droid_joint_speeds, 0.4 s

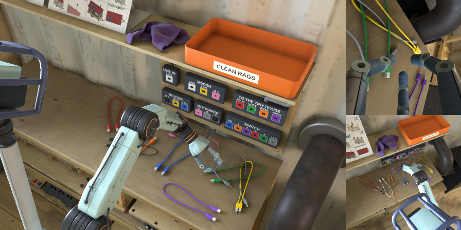R joints -1 46 84 117 -70 18, 544 -199 92, -7 -83 -55, -92 -17 37, 29, tips 0 -22 147, 20 11 146, -19 11 146. Torso joints 283. Base. Camera -347 -514 1298, 61 37 -70, 51 -86 0

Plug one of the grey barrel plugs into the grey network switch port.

[0.02, 0.14, -0.09, -0.01, 0.04, 0.06, 0.80, 0.000, 0.000, 0.000, 0.000, 0.000, 0.000, 0.000, 0.000, 0.000, 0.000, 0.000, 0.000, 0.000]
